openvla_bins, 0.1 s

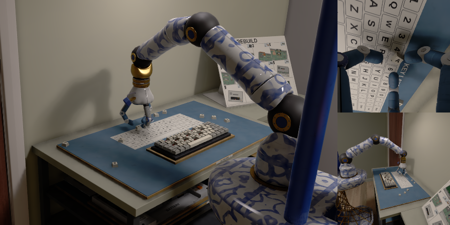R -104 45 1560, -5 93 36, -54 -33 77, 37, tips 0 -27 132, 23 13 133, -23 13 133. Base. Camera 635, 6 -93 -36

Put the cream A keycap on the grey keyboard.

128 128 128 128 128 128 67 128 128 128 128 128 128 128 128 128 128 128 128
